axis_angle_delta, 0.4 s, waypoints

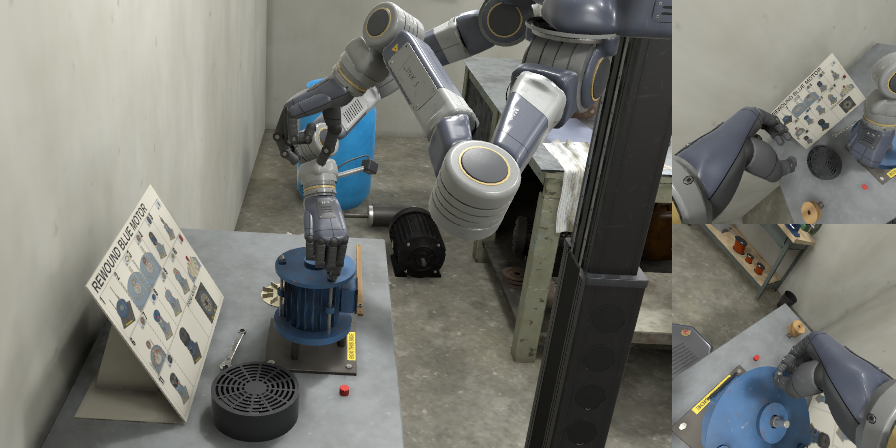R 395 52 207, 0 0 -100, -26 97 0, 0, tips 16 36 125, 17 57 125, 6 44 74, -10 41 66, -22 40 59. L 443 165 472, 2 1 -100, -98 17 -2, 26, tips 15 -27 124, 24 -67 125, 7 -67 125, -10 -40 66, -21 -39 59. Base. Camera 406 1308 898, -1 -90 -43, -100 -2 5

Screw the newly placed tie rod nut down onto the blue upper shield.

right position: 0.0 0.0 0.0; gripper: 0.7; thumb: 0.0 -0.5 0.0; index: 0.0 0.6 0.0; middle: 0.0 0.0 -0.1; ring: 0.0 0.0 0.0; little: 0.0 0.0 0.0
left position: 0.0 0.0 0.0; rotation: 0.20 -0.22 -0.95 0.1; gripper: 2.6; index: 0.0 0.0 -0.1; middle: 0.0 0.0 0.0; ring: 0.0 0.0 0.0; little: 0.0 0.0 0.0
base: 0.0 0.0 0.0
